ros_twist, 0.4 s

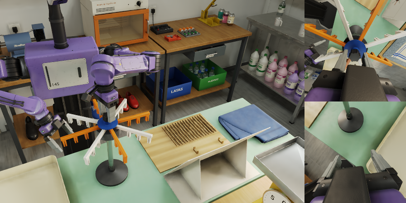R 391 -61 130, 35 44 -83, 78 -62 -1, 94. L 524 115 350, 0 0 -100, 92 39 0, 46. Base. Camera 1311 -13 1006, -74 29 -60, 34 94 3

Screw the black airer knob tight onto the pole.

right_twist: {linear: {x: 0.000, y: 0.000, z: 0.000}, angular: {x: 0.00, y: 0.00, z: 0.00}}
right_gripper: {position: 0.094}
left_twist: {linear: {x: -0.002, y: -0.003, z: 0.002}, angular: {x: 0.00, y: 0.01, z: 2.10}}
left_gripper: {position: 0.046}
cmd_vel: {linear: {x: 0.000, y: 0.000}, angular: {z: 0.000}}
